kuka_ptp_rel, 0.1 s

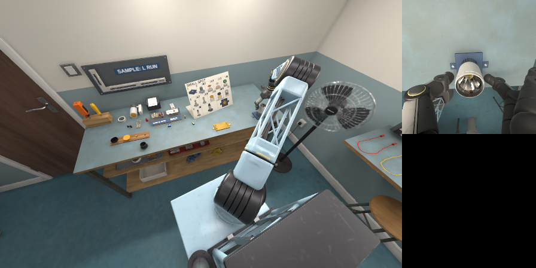R joints 59 58 12 65 -12 58 58, 575 -684 99, 0 0 -100, -24 -97 0, 68, tips 0 -46 175, 30 124 157, 0 45 178, -30 119 162. Torso joints 563. Base. Camera 8 170 857, 55 -27 -79, -43 -90 0

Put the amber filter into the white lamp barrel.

PTP_REL {A1 0.02, A2 -0.29, A3 0.04, A4 -0.04, A5 0.04, A6 0.32, A7 -0.03}
GRIP(67.4)
SET_ring({ring_x 0.0, ring_y 1.0, ring_z -0.8})
